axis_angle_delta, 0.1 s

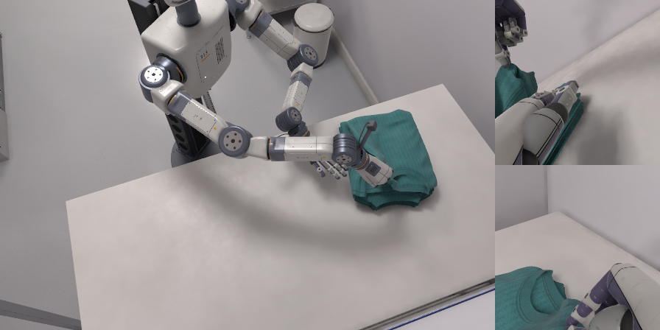R 820 -31 190, 8 49 -87, 99 -16 0, 0, tips 16 37 126, 17 50 125, 6 45 63, -10 43 56, -22 41 51. L 627 -61 47, 35 -5 -94, -93 12 -35, 29, tips 55 -104 74, 26 -142 100, 4 -153 102, -18 -145 98, -40 -123 85. Base. Camera 810 -722 1333, -29 37 -89, 83 56 -4

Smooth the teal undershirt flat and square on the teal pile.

right position: 0.0 0.0 0.0; gripper: 0.0; thumb: 0.2 2.2 -0.8; index: 0.4 -2.0 -0.9; middle: 0.0 0.0 0.0; ring: 0.0 0.0 0.0; little: 0.1 -0.1 0.0
left position: 0.6 -0.1 -0.1; rotation: -0.89 -0.44 -0.06 0.1; gripper: 2.9; thumb: 0.0 0.0 0.0; index: 0.1 -0.2 -0.3; ring: 0.0 -0.1 -0.1; little: 0.0 0.1 0.0
base: 0.0 0.0 0.0
